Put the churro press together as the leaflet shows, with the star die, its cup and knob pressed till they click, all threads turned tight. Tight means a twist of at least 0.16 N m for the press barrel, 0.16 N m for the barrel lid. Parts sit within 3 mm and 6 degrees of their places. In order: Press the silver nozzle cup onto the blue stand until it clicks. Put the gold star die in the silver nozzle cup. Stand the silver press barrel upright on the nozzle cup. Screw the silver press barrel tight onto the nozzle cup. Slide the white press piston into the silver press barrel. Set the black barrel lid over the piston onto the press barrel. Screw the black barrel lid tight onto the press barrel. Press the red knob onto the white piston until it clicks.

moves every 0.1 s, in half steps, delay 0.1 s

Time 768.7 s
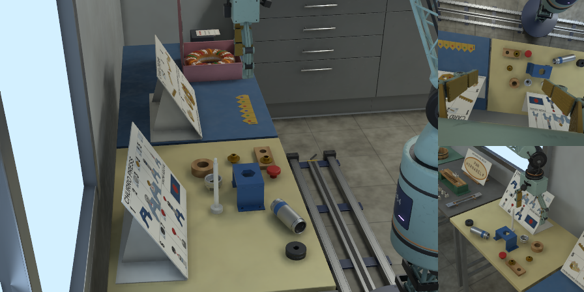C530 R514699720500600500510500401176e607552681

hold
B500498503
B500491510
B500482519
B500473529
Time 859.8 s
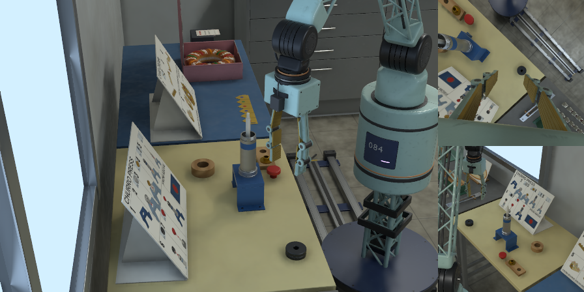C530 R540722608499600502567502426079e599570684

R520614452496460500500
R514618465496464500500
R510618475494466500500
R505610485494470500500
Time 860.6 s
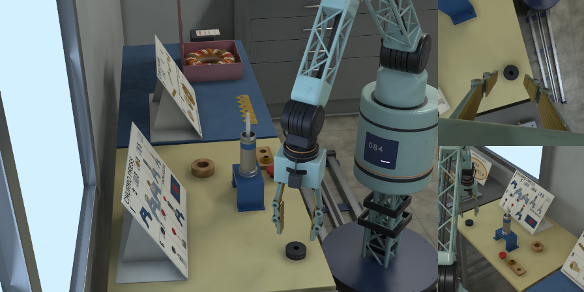C530 R546767595500600501594500466080e589593658

R498528501498498501500
R500514500
R500506500
hold
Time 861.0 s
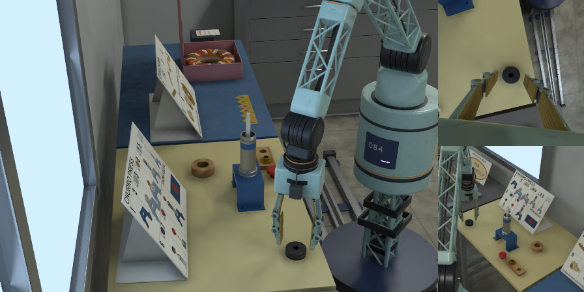C530 R546773595500600500595500470080e587597656

hold
hold
R500520500
R501538502
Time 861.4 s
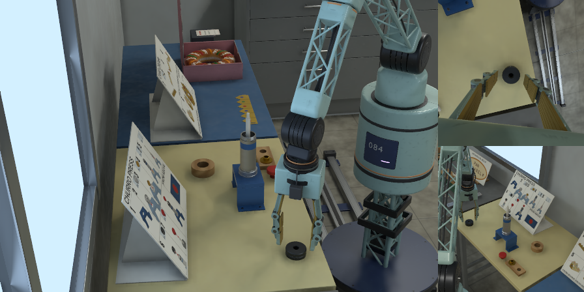C530 R546774595500600500595500470079e587597656

R501538502
R501524502
hold
hold
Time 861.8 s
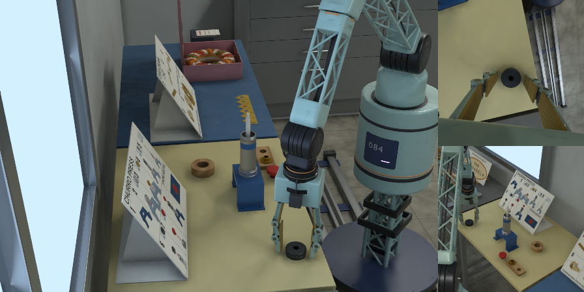C530 R546781595500600500595500470079e585601653

hold
R500500500500500500467
hold
hold
hold
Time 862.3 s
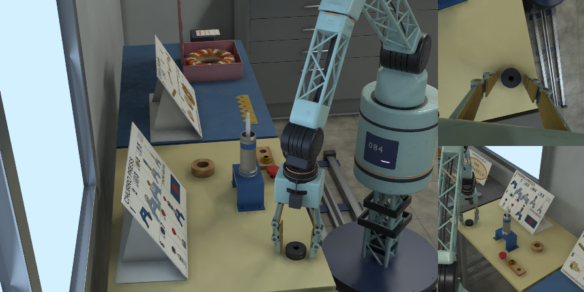C530 R546781595500600500595500470079e585601653

hold
hold
hold
hold
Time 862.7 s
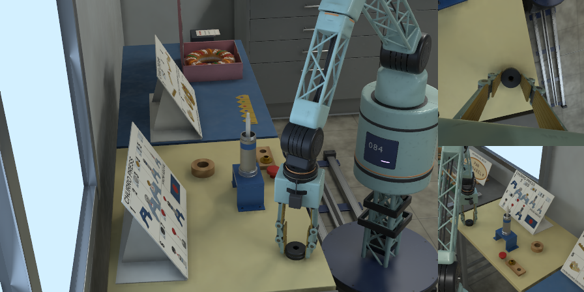C530 R546781595500600500595500470056e585601653

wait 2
R500480500500496500500
R500454500500492500500
R501418502500480500500
R498398505500466500500
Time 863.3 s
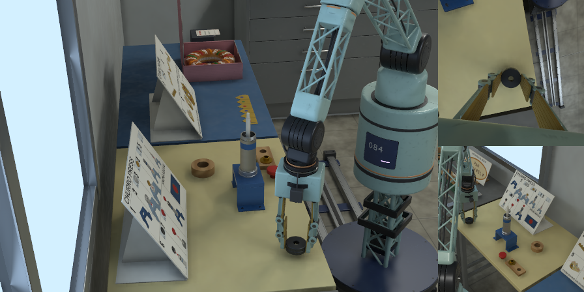C530 R546774595500600500597500474056e586598655

R495384510502454499500
R495380515501450497500
R493382520503446497500
R489382528504444499500
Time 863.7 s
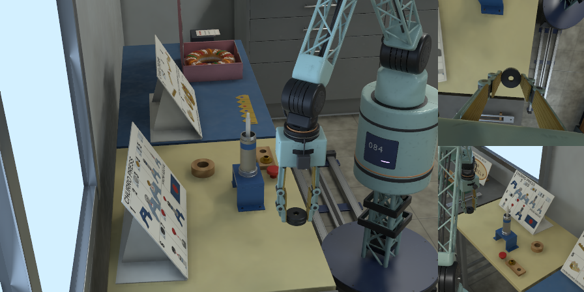C530 R545749598499600499600501509056e593584667

R483386534502440499500
R480390544502438499500
R476396556502436499500
R472404566504436499500
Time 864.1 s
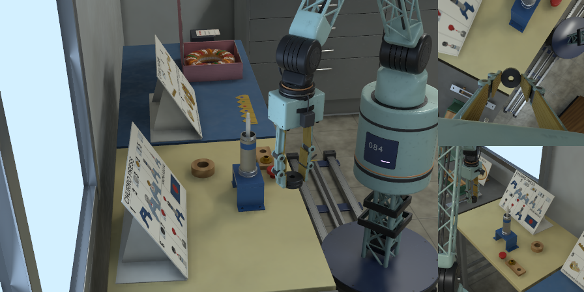C530 R542725606499600498585502552056e598571681

R467416577504438499500
R464426584504438500500
R461440594504438500500
R457452602504440500500
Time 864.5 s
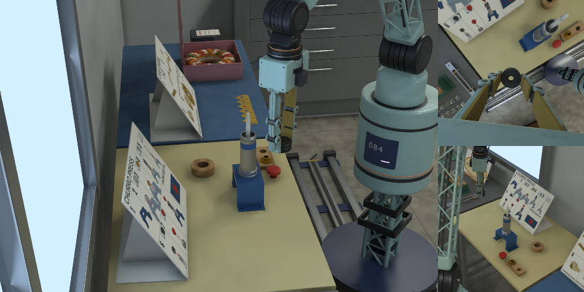C530 R535707622500600498552502585056e602562697

R455468607504442500500
R454480610504444500500
R453490612504446500500
R452498610504450500500
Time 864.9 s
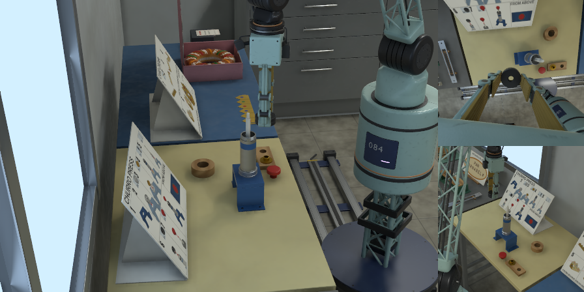C530 R524701648500600498506502600056e602556715

R459504599505458502500
R466508584505468502500
R477512558505478502500
R484514536504488500500
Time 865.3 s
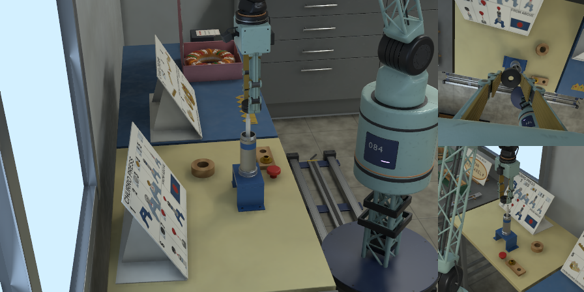C530 R517701665501600498482502598056e600554721

R492516518504494500500
R497514508503498501500
R500508500
hold
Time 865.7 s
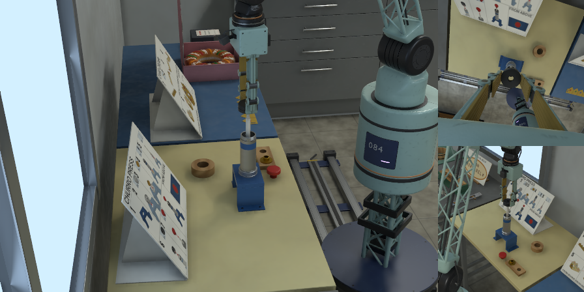C530 R516704668500600500479500598056e598555722

hold
hold
R503512501
R503522501
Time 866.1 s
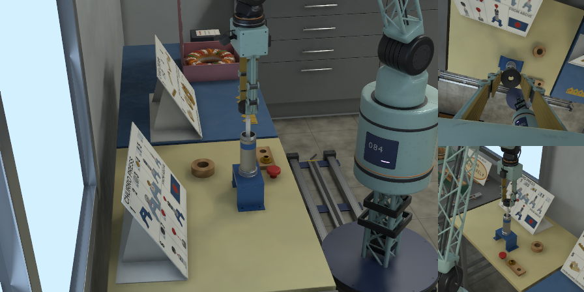C530 R516705668500600500479500598056e599555722

R502528499
R500524500
R500522500
R500520500
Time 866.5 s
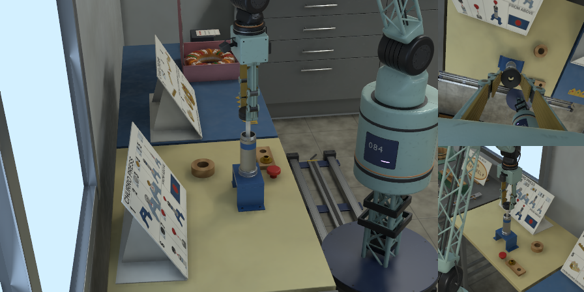C530 R516711668500600500479500598056e596556720

R500520500
R500518500
hold
R500502500
